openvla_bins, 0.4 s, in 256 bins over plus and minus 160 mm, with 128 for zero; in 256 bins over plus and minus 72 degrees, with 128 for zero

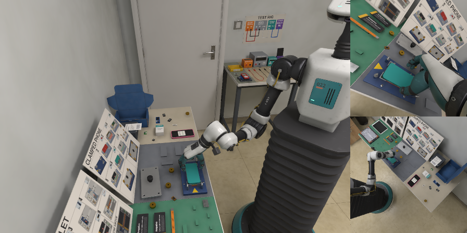R 82 241 1031, 5 84 55, -100 8 -3, 67, tips 15 6 125, 24 88 126, 6 88 126, -10 40 65, -22 40 59. Base. Camera 839, -4 -84 -54

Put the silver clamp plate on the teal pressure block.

123 124 125 128 128 128 137 128 136 128 128 119 128 128 118 128 128 128 129 128 128 128 128 128 128
